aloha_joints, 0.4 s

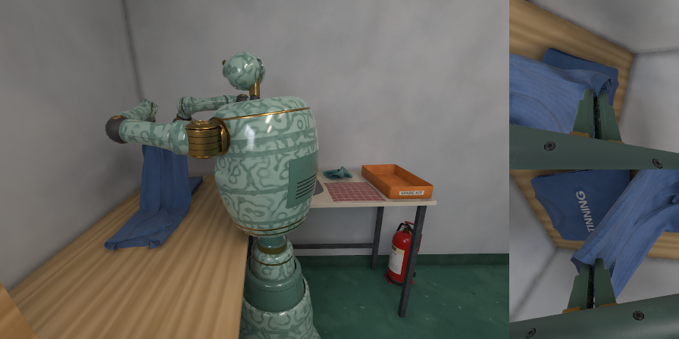R joints 111 3 -92 85 103 -103 69, 549 56 1135, 55 1 -83, -60 69 -39, 4. L joints 102 30 -84 79 -135 85 73, 672 160 1134, 58 -10 -81, 58 -65 49, 4. Torso joints 345. Base. Camera -556 661 1357, 66 -68 -31, -73 -68 -4
[1.774, 0.531, -1.458, 1.374, -2.353, 1.489, 1.269, 0.04, 1.931, 0.047, -1.600, 1.478, 1.797, -1.797, 1.206, 0.04, 0.345, 0.000, 0.000, 0.000]

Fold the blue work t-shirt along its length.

[1.810, 0.697, -1.496, 1.556, -2.326, 1.591, 1.209, 0.00, 1.929, -0.042, -1.565, 1.457, 1.884, -1.769, 1.293, 0.00, 0.345, 0.000, 0.000, 0.000]
